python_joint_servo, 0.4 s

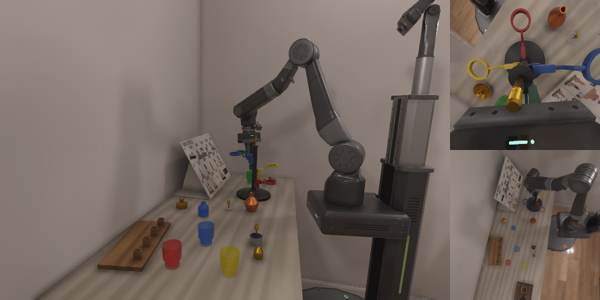R joints 27 33 89 4 65 24, 427 -249 188, -9 11 -99, 80 60 0, 12. Torso joints 438. Base. Camera 447 1009 450, 8 -98 -18, -100 -9 2
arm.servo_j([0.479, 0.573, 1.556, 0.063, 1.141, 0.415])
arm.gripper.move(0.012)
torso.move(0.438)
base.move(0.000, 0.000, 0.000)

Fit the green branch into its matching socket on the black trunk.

arm.servo_j([0.478, 0.601, 1.575, 0.065, 1.094, 0.412])
arm.gripper.move(0.000)
